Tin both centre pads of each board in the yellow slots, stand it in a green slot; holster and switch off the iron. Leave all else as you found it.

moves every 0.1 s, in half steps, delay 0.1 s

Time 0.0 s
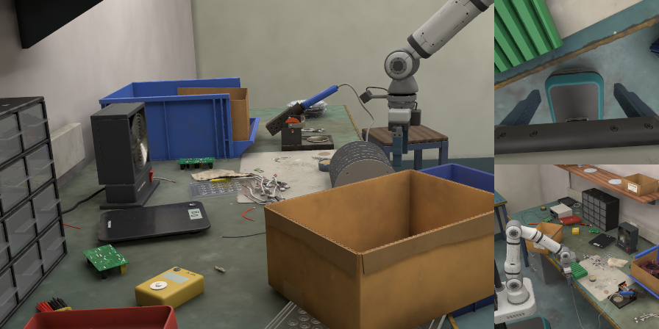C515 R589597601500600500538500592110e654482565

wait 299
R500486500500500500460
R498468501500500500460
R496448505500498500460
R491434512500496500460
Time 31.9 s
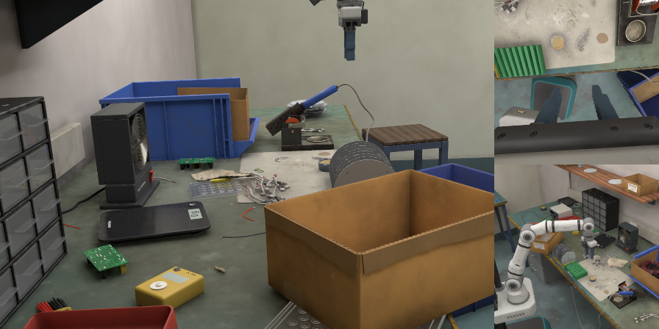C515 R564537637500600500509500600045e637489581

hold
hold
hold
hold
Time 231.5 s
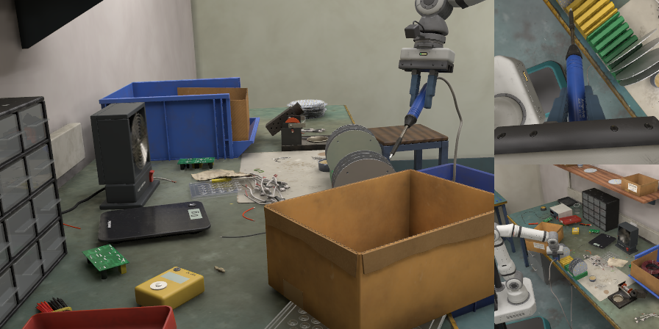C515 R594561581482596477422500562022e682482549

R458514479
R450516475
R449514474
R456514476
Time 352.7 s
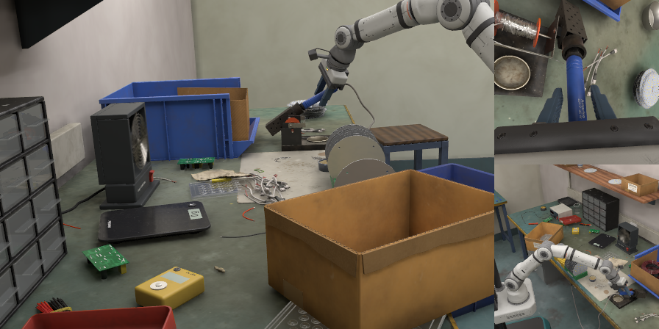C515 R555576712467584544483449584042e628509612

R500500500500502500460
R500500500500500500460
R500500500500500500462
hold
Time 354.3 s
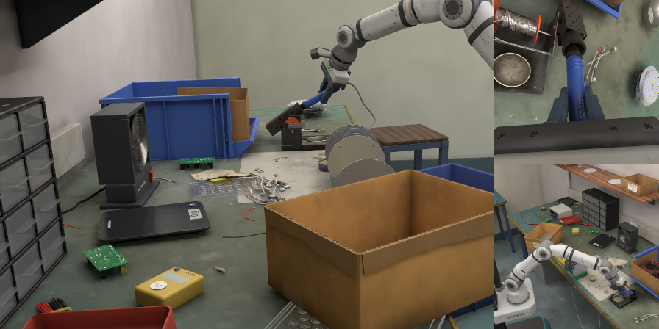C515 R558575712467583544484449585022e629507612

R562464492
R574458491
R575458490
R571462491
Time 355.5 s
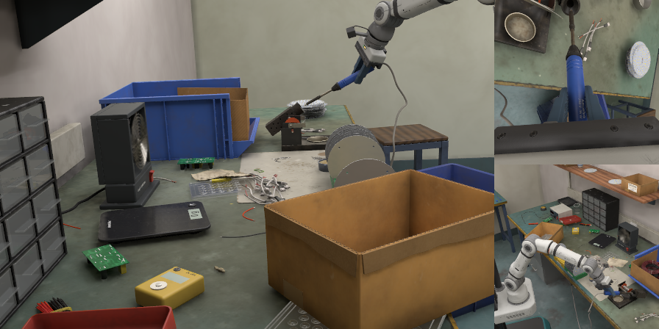C515 R583561708467584544484449585022e645495602

hold
hold
hold
hold
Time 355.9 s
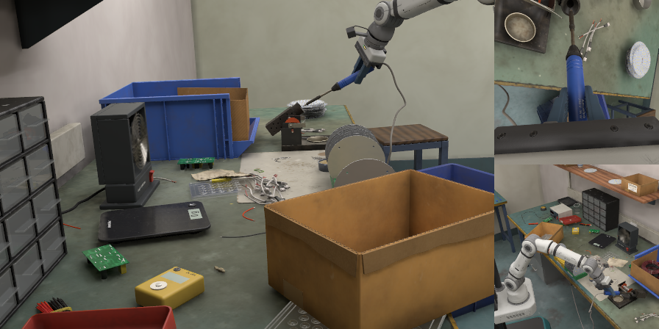C515 R583561708467583544484449585022e645495602

hold
hold
R499500486
R497504467
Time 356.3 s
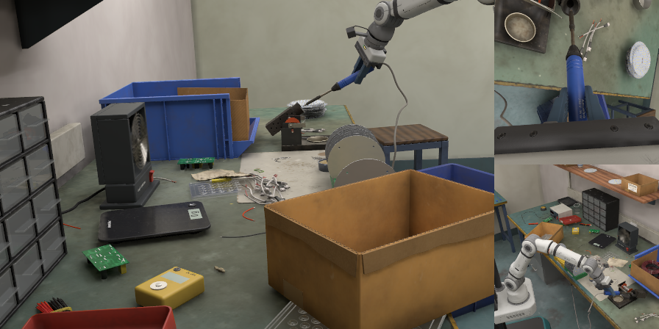C515 R583561708467584544484449585022e645495601

R495506448
R495508435
R495508431
R493510435
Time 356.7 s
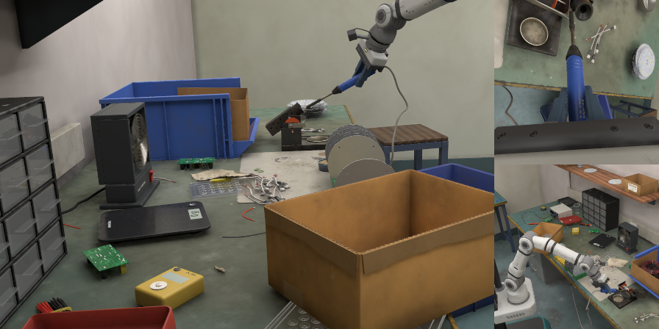C515 R582563697467583544484449584022e647490592

R489514456
R487518477
R493518491
R498514494
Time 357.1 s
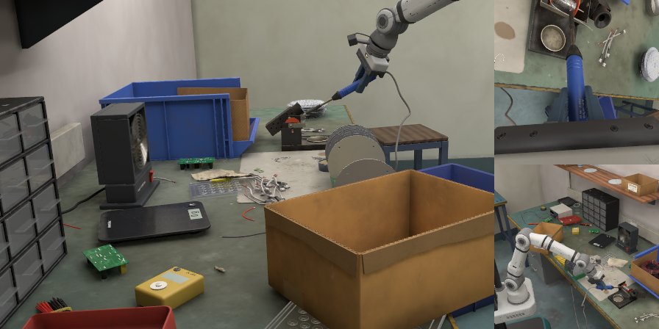C515 R580566689467583544484449585022e648489589

R502508496
R502506496
R502502496
R502500496
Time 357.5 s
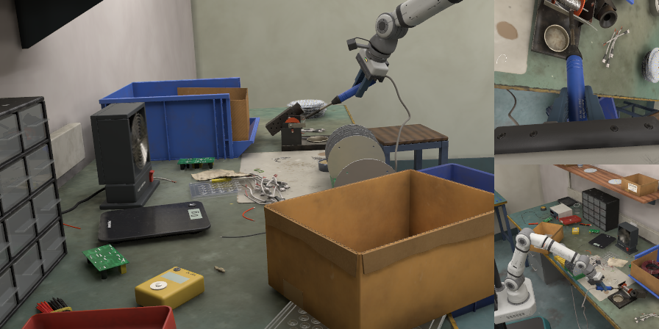C515 R579568688467583544484449585022e647489589

R500500497
R499500496
R501500494499498498500
R501500494
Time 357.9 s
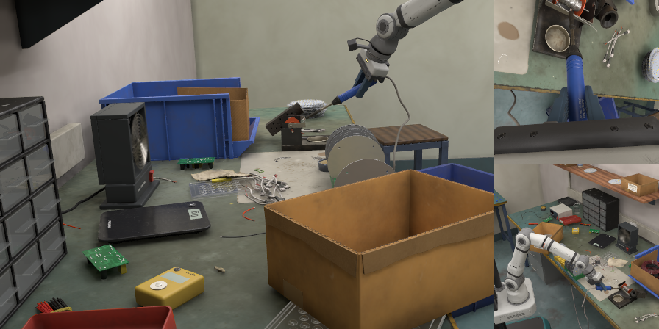C515 R580568687467583544485449585022e648488588

R499500496
R499500496
R501500494
R501500494
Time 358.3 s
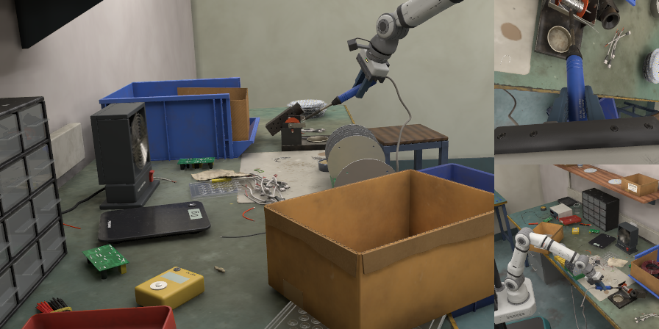C515 R579568686467583544484449585022e648488588

hold
R499500496
R501500494
R501498494
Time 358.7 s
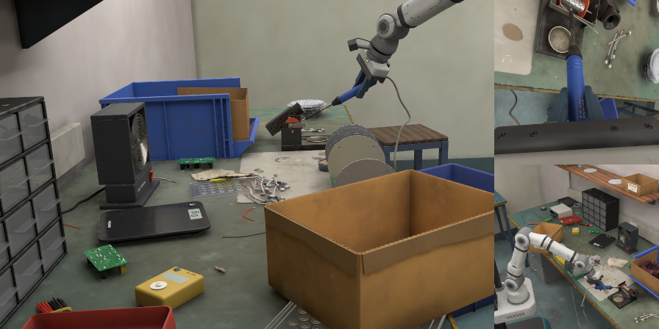C515 R579568685467583544484449585022e648488587

R501498494
R499500496
R499500496
R499500496
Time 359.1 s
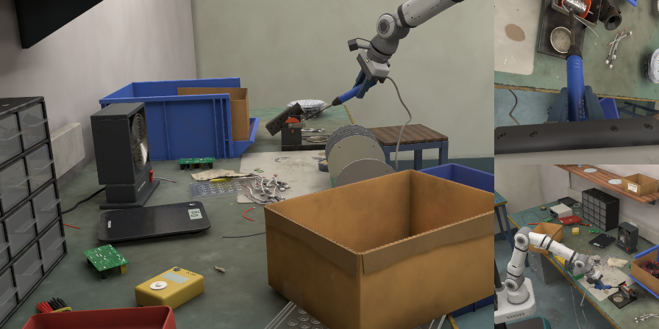C515 R579568684467583544484449585022e648488586

hold
hold
hold
hold
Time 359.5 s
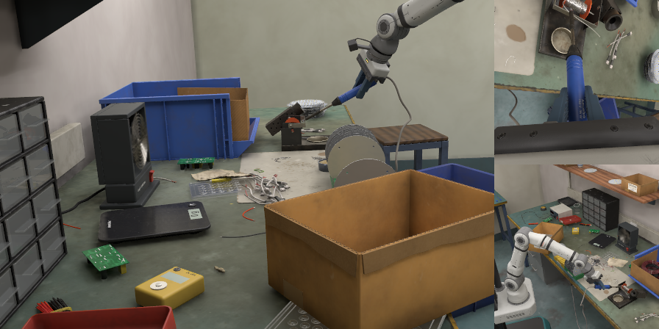C515 R579568683467583544484449585022e648487586

hold
hold
R500490497
R502478493
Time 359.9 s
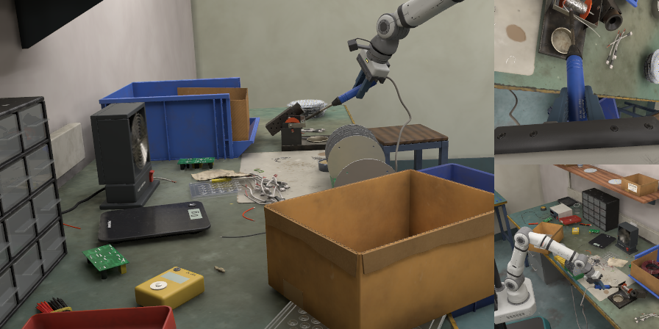C515 R579568683467583544484449585022e648487586

R512466483
R525462473
R537460463496494498500
R545462457491488495500
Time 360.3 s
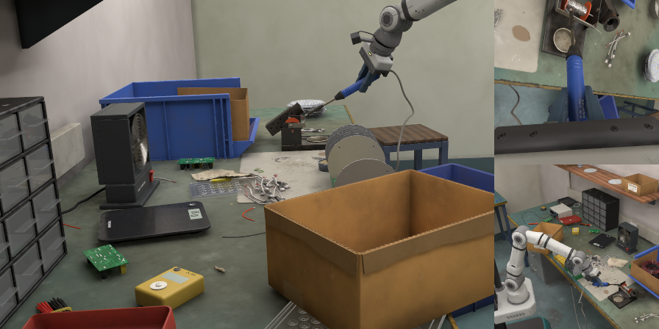C515 R582562680467584544483449585022e651486582

R549468455485482494500
R549472455484478492500
R547476456484476492500
R546478455483476491500
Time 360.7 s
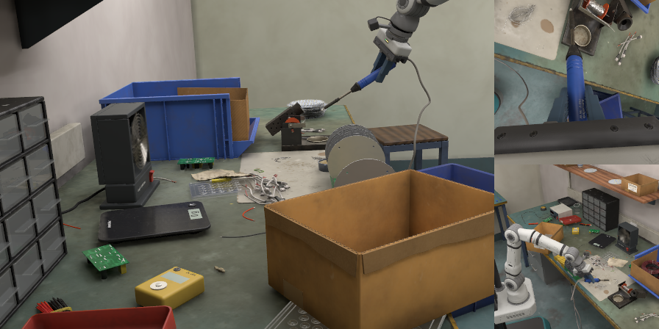C515 R593555669466589530469459586022e659483573

R544480456483476491500
R540480454483476491500
R536484449482476493500
R530488444484478492500
